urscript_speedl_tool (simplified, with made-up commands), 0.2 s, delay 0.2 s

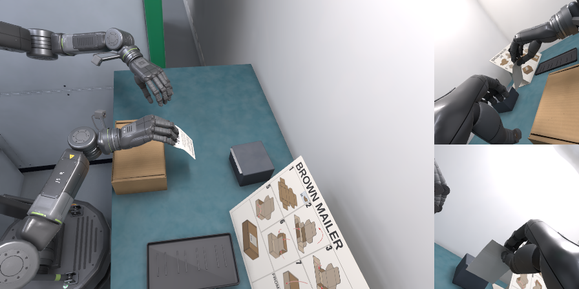R -70 619 506, 82 55 18, 53 -84 12, 0, tips 14 49 122, 18 58 124, 4 59 123, -12 54 120, -27 58 110. L -138 645 665, 37 85 -38, -59 53 61, 60, tips 15 -9 124, 21 -84 125, 4 -84 125, -12 -84 122, -28 -87 109. Base. Camera 1671, 7 79 61, 100 -9 0

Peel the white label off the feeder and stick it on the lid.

right: speedl(in_tool([0.038, -0.080, -0.140, -0.21, -0.04, 0.07]), a=5)
right: rq_move(255)
right: set_thumb([0.000, 0.000, 0.000])
right: set_index([0.000, 0.000, 0.000])
right: set_middle([0.000, 0.000, 0.000])
right: set_ring([0.000, 0.000, 0.000])
right: set_little([0.000, 0.000, 0.000])
left: speedl(in_tool([0.000, 0.000, 0.000, 0.00, 0.00, 0.00]), a=5)
left: rq_move(94)
left: set_thumb([0.000, 0.000, 0.000])
left: set_index([0.000, 0.000, 0.000])
left: set_middle([0.000, 0.000, 0.000])
left: set_ring([0.000, 0.000, 0.000])
left: set_little([0.000, 0.000, 0.000])
set_base([0.000, 0.000, 0.00])
